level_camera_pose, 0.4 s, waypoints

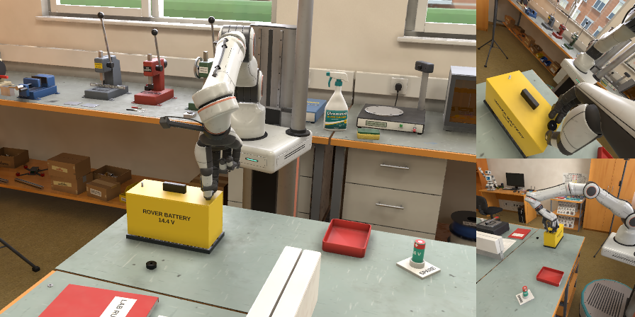R -64 526 1264, -2 100 0, 3 0 100, 27, tips 21 42 176, 34 90 178, 9 91 178, -14 56 91, -30 55 84. Base. Camera 686, 1 33 94, 100 -2 0
R484631566498600500503500600027t500500500i500500500m500500500r500500500l500500500 B500500500

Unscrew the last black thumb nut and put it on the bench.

R484632566500600500561500579029t500499501i500501500m500501500r500500502l501500501
